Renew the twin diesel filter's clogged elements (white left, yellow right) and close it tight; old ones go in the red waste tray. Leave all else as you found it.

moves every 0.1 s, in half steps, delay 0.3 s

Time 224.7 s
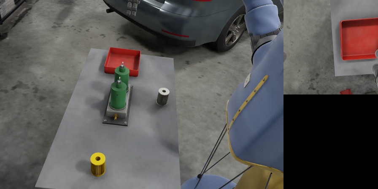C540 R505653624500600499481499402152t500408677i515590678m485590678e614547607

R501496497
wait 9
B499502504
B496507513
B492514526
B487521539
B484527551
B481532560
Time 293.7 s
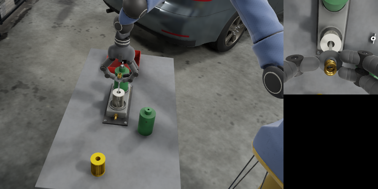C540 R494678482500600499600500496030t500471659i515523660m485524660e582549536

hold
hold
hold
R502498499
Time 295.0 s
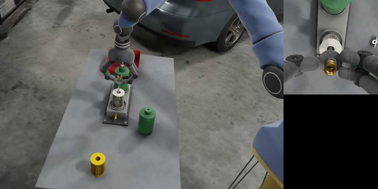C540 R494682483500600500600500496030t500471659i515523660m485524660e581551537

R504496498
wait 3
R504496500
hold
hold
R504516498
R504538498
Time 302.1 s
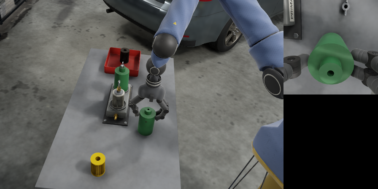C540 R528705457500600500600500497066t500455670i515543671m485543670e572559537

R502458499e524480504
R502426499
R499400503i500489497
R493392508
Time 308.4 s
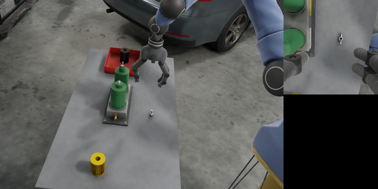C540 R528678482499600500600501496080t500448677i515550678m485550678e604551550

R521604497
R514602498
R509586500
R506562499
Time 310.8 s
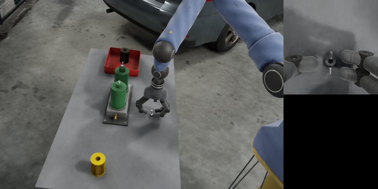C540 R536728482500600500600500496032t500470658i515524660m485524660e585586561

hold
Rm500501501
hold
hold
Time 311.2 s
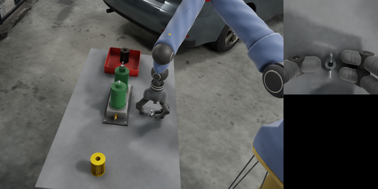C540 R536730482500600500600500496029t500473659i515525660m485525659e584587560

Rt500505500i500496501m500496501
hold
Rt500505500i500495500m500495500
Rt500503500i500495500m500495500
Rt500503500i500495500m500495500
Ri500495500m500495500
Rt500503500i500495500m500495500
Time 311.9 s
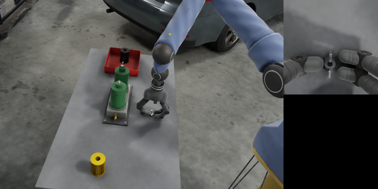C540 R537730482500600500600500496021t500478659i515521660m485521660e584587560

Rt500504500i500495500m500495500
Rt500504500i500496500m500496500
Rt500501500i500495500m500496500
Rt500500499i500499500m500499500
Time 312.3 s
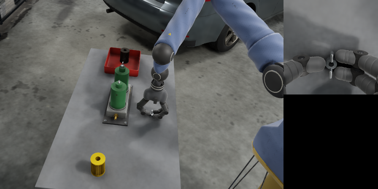C540 R536730482500600500600500496013t500480659i515516660m485516660e584587560

Rt500503498i500498499m500498499
Rt500506497i500497498m500497498
hold
Rt500506497i500495498m500495498
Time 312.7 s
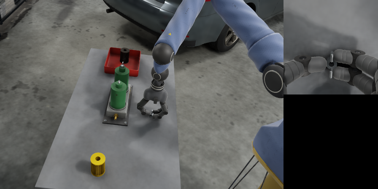C540 R537730482500600500600500496008t500482659i515512660m485513660e584587561

hold
hold
R502468499
R499436498
R497410499
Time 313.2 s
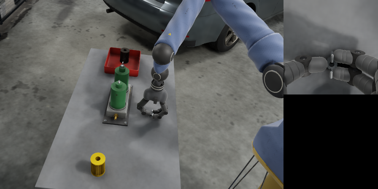C540 R537730482500600500600500496007t500483658i515512660m485512659e584587561

R495396498
R488388499
R482390499
R471394500e532438479
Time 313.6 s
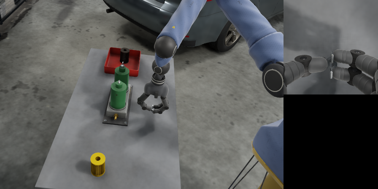C540 R536719482499600500600501496007t500483658i515512660m485512660e589578559

R461398501e521442475
R447404500e507452472
R436414501e495460469
R422432503e474468463
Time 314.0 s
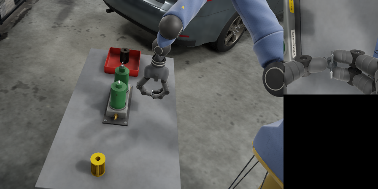C540 R532696482499600500600501496007t500483658i515512660m485512660e598562555

R408452505
R399478505
R401500504
R419516502
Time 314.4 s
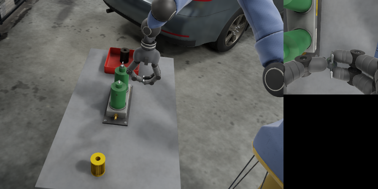C540 R518677482500600500600500496007t500483658i515512660m485512660e597552548

R447522500
R477514502
hold
R504496498
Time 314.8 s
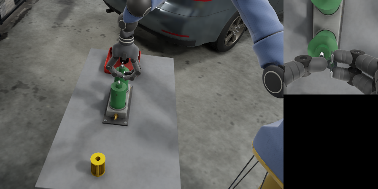C540 R497677483501600500600499496007t500483658i515512660m485512660e583550538

hold
hold
R502498499
hold
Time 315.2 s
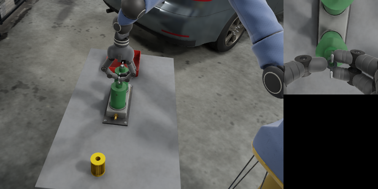C540 R493679483500600500600500496007t500483658i515512660m485512660e581551537

R504498500
R504500500
R504504498
R504506498
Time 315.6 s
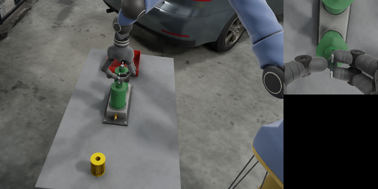C540 R493679483500600500600500496007t500483658i515512660m485512660e581551537

R504506498
R502506499
R502506499
R504506498
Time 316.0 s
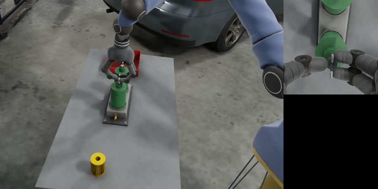C540 R493680483500600500600500496007t500483658i515512660m485512660e581552538

R504508498
hold
R502496499
hold
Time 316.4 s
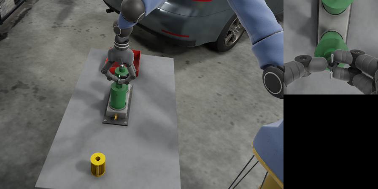C540 R493682483500600500600500496007t500483658i515512660m485512660e580553538

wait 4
Rt500504499
R503494501t500502499i500498499m500498499
Rt500499500i500501500m500501500
R502492499t500498500i500502500m500502500
R502484499t500497500i500503500m500503500
R504476498t500496500i500504500m500504500
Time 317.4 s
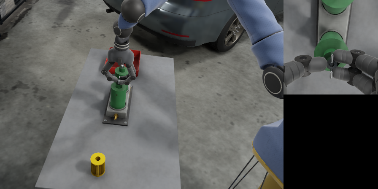C540 R494683483500600500600500496007t500483659i515512660m485513660e580553538

R504472498t500491501i500511500m500510500
R502472499t500492500i500511500m500511500
R502480499
hold
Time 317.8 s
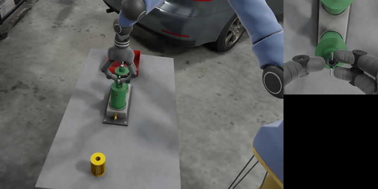C540 R494680483500600500600500496015t500479659i515516660m485517660e581552538

hold
hold
hold
hold
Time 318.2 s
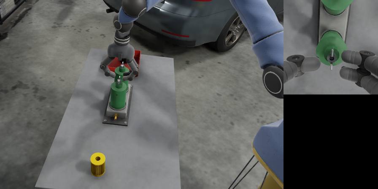C540 R493677483500600500600500496032t500472659i515526660m485526660e582550537

R504496498
R504496498
hold
R504496498
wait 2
R504494498t500493500i500508500m500507500
Rt500489506i500516511m500516511
Rt500483516i500516516m500516516
R504496500t500485516
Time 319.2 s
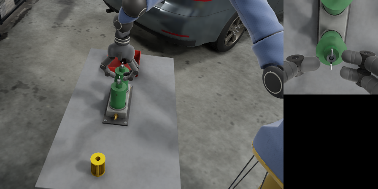C540 R494677483500600500600500496032t500472659i515526660m485527660e582550537

R514500498t500490511
R527502496i500505503m500504503
R533500500t500498501i500504502m500504502
R534498506500498500500t500500499
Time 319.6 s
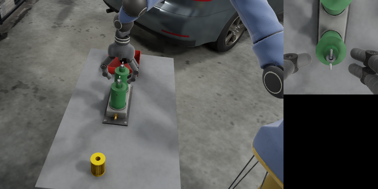C540 R494676483500600500600500496068t500453674i515544675m485544675e582550537

R538498520t500500499
R540498530t500501500
R548496517t500500501
R553496495
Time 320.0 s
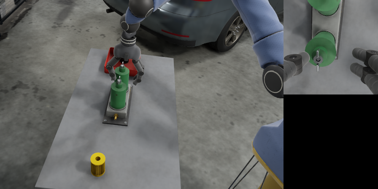C540 R501677484500600500600500497075t500451676i515548678m485548678e586551541

R543496469
R524498451
R495498447t500503499
R471498456
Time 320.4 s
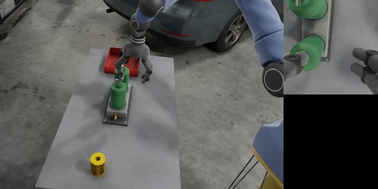C540 R510677487499600500600501497077t500448677i515548678m485548678e594552547

R457498483499500498500
R452498507
R466498531t500496500
R484498547t500495501
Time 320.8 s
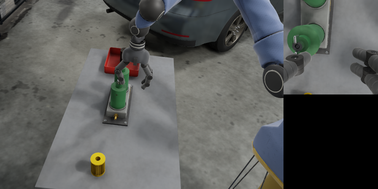C540 R508677477500600501600500496071t500454676i515548678m485548678e589550542

R512496550
R536496540t500498501
R551496516
R552496489t500502500
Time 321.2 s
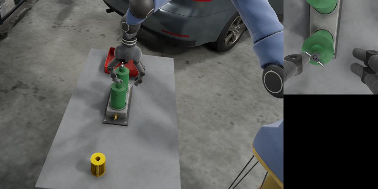C540 R501678484501600499600499497076t500450676i515548678m485548678e586551541

R538498463
R517498450t500504499
R489498448
R468498460t500502500
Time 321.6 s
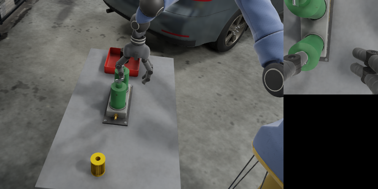C540 R511677486500600500600500496079t500447677i515548678m485548678e594553547

R456498485
R453498513
R469498537t500496500
R490498549t500495500
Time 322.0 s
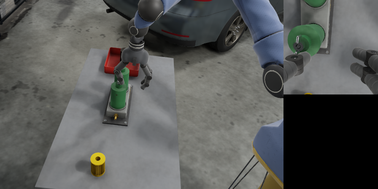C540 R507678477501600500600499496072t500454676i515548678m485548678e588551542

R517498547t500496500
R540496534
R553496509
R551496483
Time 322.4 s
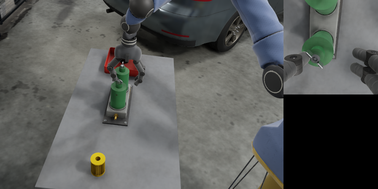C540 R501678485501600499600499497076t500450676i515548678m485548678e586552542

R535498462t500503500
R511498448t500504500
R484498450
R463498464t500501500
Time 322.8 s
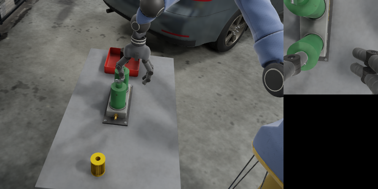C540 R511678486500600500600500496078t500447677i515548678m485548678e594553547

R454498491
R456498518
R473498541
R495498551t500496501
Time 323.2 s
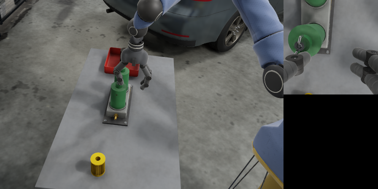C540 R507678477501600500600499496072t500453676i515548678m485548678e587551542

R523496544
R545496530
R553496504
R549496477e517498508
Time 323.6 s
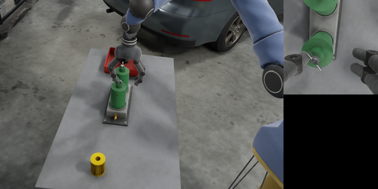C540 R502678485501600499600499497076t500449677i515548678m485548678e587552542

R529498458t500504499
R507498448
R480498452t500504499
R461498468
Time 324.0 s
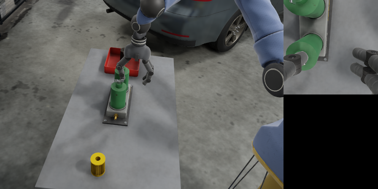C540 R511678485500600500600500496078t500448677i515548678m485548678e594553547

R454498497t500499500
R457498522
R477496541t500496501
R500496553t500495501
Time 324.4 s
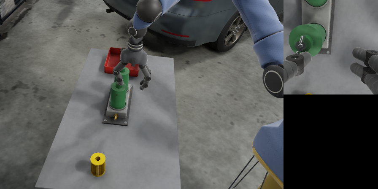C540 R506678477501600500600499496071t500454676i515548678m485548678e587551541

R527496545
R539496531t500499500
R506496522
R466498518
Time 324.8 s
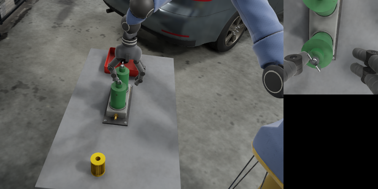C540 R502678486501600499600499497076t500449677i515548678m485548678e587552542

R464500508t500502500
hold
hold
Rt500501500
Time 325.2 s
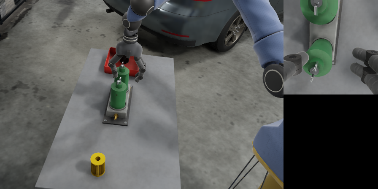C540 R501678491501600499600499496077t500449677i515548678m485548678e589553545

hold
hold
R499498498
hold
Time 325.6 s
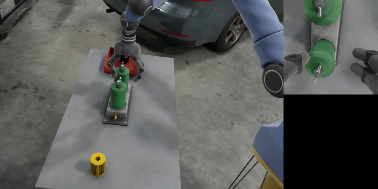C540 R500678491500600500600500496075t500450677i515548678m485548678e589553544

hold
hold
R492506484501514502500t500507492i500492490m500492490
R481516469501526502500t500511486i500488484m500488484
R476520463500532500500t500513483i500488484m500487484
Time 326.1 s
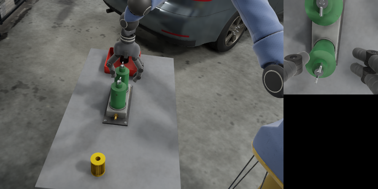C540 R500679491501600500600499496075t500450677i515548678m485548678e588553544

R478518466500530500500t500511488i500489490m500489490
R488508479498518501500t500507494i500489496m500489496
Rt500504498i500490499m500490499
Rt500503500i500495500m500495500
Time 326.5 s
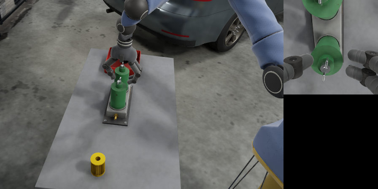C540 R496682486500600500598500480052t500461664i515536664m485536664e582555541

Rt500503500i500495500m500495500
Rt500506500
Rt500506500
hold
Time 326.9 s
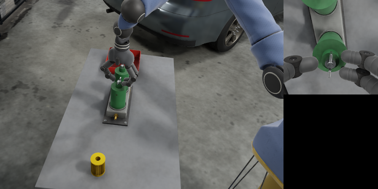C540 R494683483500600500596500473033t500469658i515525660m485524660e580556540

Rt500499500
R504498498t500500499i500498500m500498500
Rt500502500i500500501m500500501
Rt500502500i500499500m500499500
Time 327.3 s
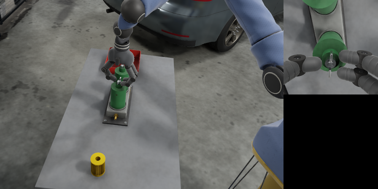C540 R494683483500600500596500473024t500475658i515522660m485522660e579556540

R504496500t500502501i500501500m500501500
hold
hold
hold
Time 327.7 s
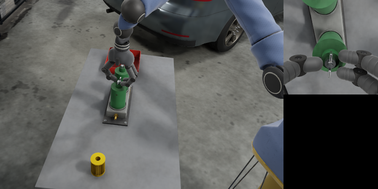C540 R494683483500600499596500473022t500476658i515521660m485521660e579556540

Rt500505500i500495500m500495500
hold
Rt500505500i500495500m500495500
Rt500499500i500495500m500495500
Ri500495500m500495500
